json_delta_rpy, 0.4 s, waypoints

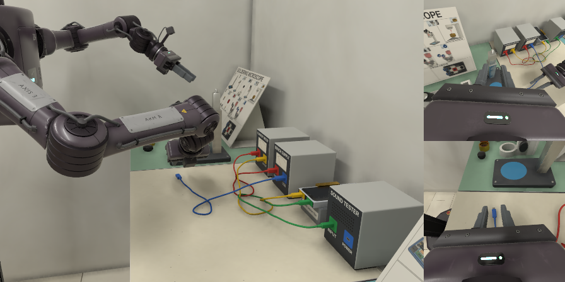R 508 -16 63, -10 79 -60, 99 12 0, 29. L 576 204 278, 74 -35 -57, -42 -91 0, 28. Base. Camera 382 -1010 433, 21 93 -30, 98 -21 0

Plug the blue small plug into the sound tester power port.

{"right": {"position": {"x": -4.2, "y": 12.3, "z": -48.4}, "rotation": {"roll": -0.1, "pitch": 0.2, "yaw": 1.4}}, "left": {"position": {"x": -0.2, "y": -0.1, "z": 0.4}}}
